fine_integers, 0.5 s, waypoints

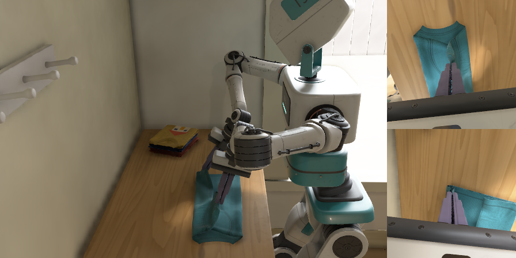R 433 -147 50, 54 -1 -84, -84 0 -54, 3. L 369 157 95, 29 0 -96, 96 0 29, 3. Base. Camera 329 1361 887, 9 -91 -40, -100 -8 -4
43290,-14710,4953,-18911,19010,-5672,265,36883,15747,9537,20659,20620,3111,327,0,0,0

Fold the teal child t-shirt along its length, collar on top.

42415,-14642,2917,-18128,18247,-6646,330,34724,15796,4545,20302,20319,3592,356,-17,1,-1
